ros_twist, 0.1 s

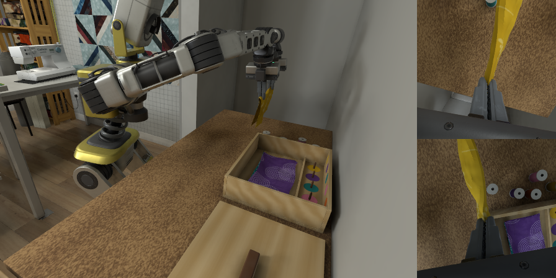R 511 79 1017, 13 17 -98, 95 -29 8, 2. L 567 267 1015, 7 -2 -100, -95 29 -7, 2. Base. Camera 408 -781 1241, -10 89 -44, 99 13 5

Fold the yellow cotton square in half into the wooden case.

right_twist: {linear: {x: -0.006, y: -0.010, z: 0.000}, angular: {x: 0.00, y: 0.00, z: 0.00}}
right_gripper: {position: 0.001}
left_twist: {linear: {x: 0.000, y: 0.000, z: 0.000}, angular: {x: 0.00, y: 0.00, z: 0.00}}
left_gripper: {position: 0.001}
cmd_vel: {linear: {x: 0.000, y: 0.000}, angular: {z: -0.55}}
